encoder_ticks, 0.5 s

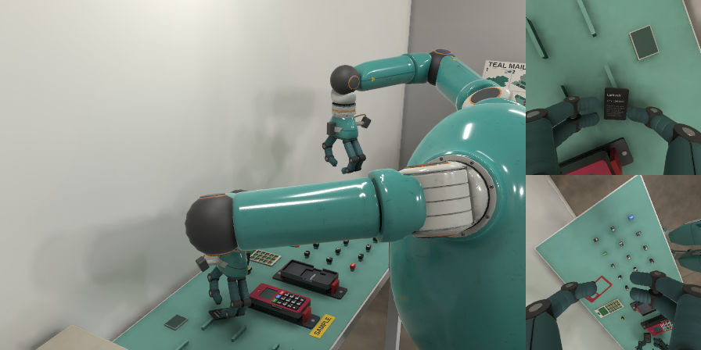R joints 80 79 -61 123 -82 89 91, 377 -249 996, 1 2 -100, -88 47 0, 40, tips 0 -29 129, 12 28 130, -12 28 130. L joints 81 52 -88 103 -109 79 45, 451 200 821, 9 21 -97, 89 -45 -1, 34, tips 0 26 130, 12 -25 130, -12 -25 130. Torso joints 481. Base. Camera -147 1015 1555, 48 -79 -39, -86 -51 -2
2953,2945,1353,3445,1110,3062,3080,40,0,-29,129,12,28,130,-12,28,130,2974,2638,1047,3221,812,2952,2565,34,0,26,130,12,-25,130,-12,-25,130,481,0,0,2048

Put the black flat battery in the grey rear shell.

2953,2945,1353,3445,1110,3062,3080,40,0,-29,129,12,28,131,-12,28,131,2968,2633,1045,3210,800,2943,2562,34,0,26,130,12,-24,130,-12,-24,130,481,0,0,2048
